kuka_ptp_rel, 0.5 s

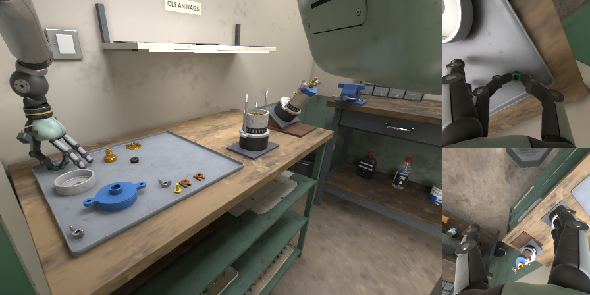R joints 140 36 -123 120 -70 34 79, 449 -183 362, 0 0 -100, 0 100 0, 126, tips 0 -75 145, 23 74 147, 0 74 147, -23 74 147. L joints 78 65 -117 45 -58 22 -9, 441 704 22, -1 0 -100, -7 100 0, 12, tips 0 16 145, 23 -89 140, 0 -14 147, -23 -89 140. Torso joints 833. Base. Camera -153 219 343, 92 -2 -40, -2 -100 2

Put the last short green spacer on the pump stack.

R: PTP_REL {A1 0.05, A2 0.10, A3 0.00, A4 0.09, A5 -0.02, A6 -0.01, A7 0.00}
L: PTP_REL {A1 10.68, A2 8.09, A3 3.11, A4 16.10, A5 -9.68, A6 -10.34, A7 1.77}
L: GRIP(0.0)
L: SET_index({index_x 0.0, index_y 1.1, index_z 0.6})
L: SET_ring({ring_x 0.0, ring_y 1.8, ring_z 0.4})
